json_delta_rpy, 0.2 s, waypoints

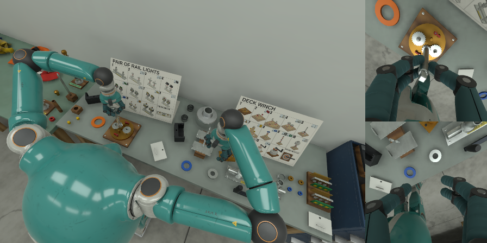R 312 -383 262, 1 -1 -100, -43 -90 0, 48, tips 0 -33 145, 12 32 147, -12 32 147. L 349 133 197, -1 1 -100, 56 -83 -2, 4, tips 0 11 145, 12 -11 146, -12 -10 146. Base. Camera -61 -318 954, 54 14 -83, 36 -93 9

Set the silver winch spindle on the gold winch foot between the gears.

{"right": {"position": {"x": -0.3, "y": 0.4, "z": 0.2}, "grip": 0.39, "thumb": {"thumb_x": 0.0, "thumb_y": -0.2, "thumb_z": 0.0}, "index": {"index_x": 0.0, "index_y": 0.2, "index_z": 0.0}, "middle": {"middle_x": 0.0, "middle_y": 0.1, "middle_z": -0.1}}, "left": {"position": {"x": 0.0, "y": -2.9, "z": -3.3}, "rotation": {"roll": -0.3, "pitch": 0.0, "yaw": 0.0}, "grip": 0.00, "thumb": {"thumb_x": 0.0, "thumb_y": -7.6, "thumb_z": -3.2}, "index": {"index_x": 0.0, "index_y": 5.2, "index_z": -2.0}, "middle": {"middle_x": 0.0, "middle_y": 5.9, "middle_z": -2.3}}, "base": {"forward": 0.1, "left": 0.0, "turn_left": 0.0}}
